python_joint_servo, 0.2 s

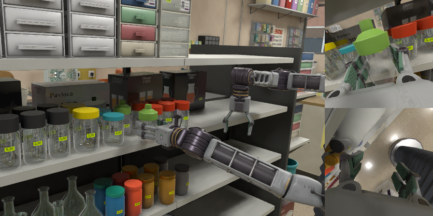R joints 86 46 -82 107 -91 96 160, 532 -152 1090, -1 1 -100, -99 16 1, 85. L joints 43 15 -20 69 -98 29 -53, 869 116 1148, 79 -61 -1, -61 -79 0, 64. Torso joints 421. Camera 652 1107 1435, 16 -96 -21, -98 -17 4
right.servo_j([1.503, 0.800, -1.426, 1.874, -1.582, 1.671, 2.801])
right.gripper.move(0.085)
left.servo_j([0.754, 0.256, -0.357, 1.209, -1.710, 0.506, -0.926])
left.gripper.move(0.064)
torso.move(0.421)

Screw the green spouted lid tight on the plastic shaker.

right.servo_j([1.503, 0.801, -1.426, 1.876, -1.581, 1.671, 2.802])
left.servo_j([0.832, 0.194, -0.366, 1.073, -1.679, 0.492, -1.002])
left.gripper.move(0.058)
